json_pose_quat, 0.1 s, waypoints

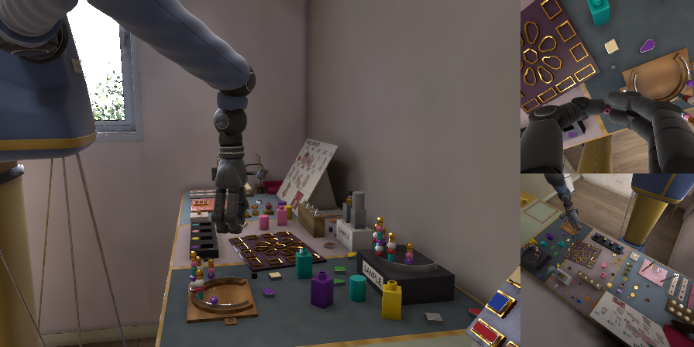R 548 -468 110, 1 0 -100, -50 -87 0, 2, tips 0 -14 158, 15 9 159, -15 13 160. Camera 384 -1392 393, 24 96 -15, 97 -24 -1
{"arm": {"position": [0.548, -0.468, 0.110], "rotation": [0.001, -0.966, 0.259, -0.003], "gripper": 0.002, "thumb": [0.000, -0.014, 0.158], "index": [0.015, 0.009, 0.159], "middle": [-0.015, 0.013, 0.160]}}

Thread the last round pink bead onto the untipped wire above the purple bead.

{"arm": {"position": [0.504, -0.560, 0.120], "rotation": [-0.002, -0.962, 0.274, -0.004], "gripper": 0.001, "thumb": [0.000, -0.013, 0.158], "middle": [-0.015, 0.011, 0.159]}}
